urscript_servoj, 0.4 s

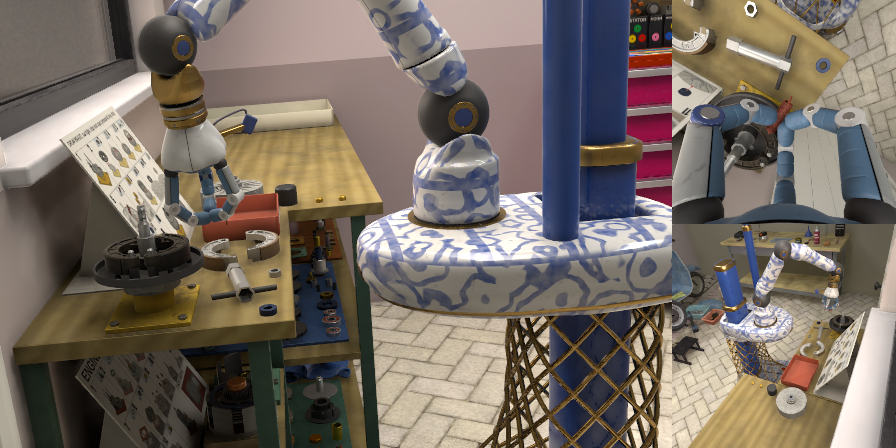R joints -4 24 27 102 -19 68 -50, 443 146 939, -9 -20 -98, -1 98 -20, 7, tips 0 -16 132, 7 6 131, -6 6 133. Torso joints 479. Camera 325 1209 1225, -5 -96 -28, -99 8 -7
servoj([-0.0767, 0.4239, 0.4696, 1.7810, -0.3402, 1.1805, -0.8802])
rq_move(243)
set_thumb([0.000, -0.016, 0.132])
set_index([0.007, 0.006, 0.131])
set_middle([-0.006, 0.006, 0.133])
set_torso([0.479])

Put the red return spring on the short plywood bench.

servoj([-0.1728, 0.5203, 0.4709, 1.9715, -0.3531, 0.9604, -0.7115])
rq_move(255)
set_thumb([0.000, -0.010, 0.129])
set_index([0.003, 0.001, 0.128])
set_middle([0.002, -0.001, 0.125])
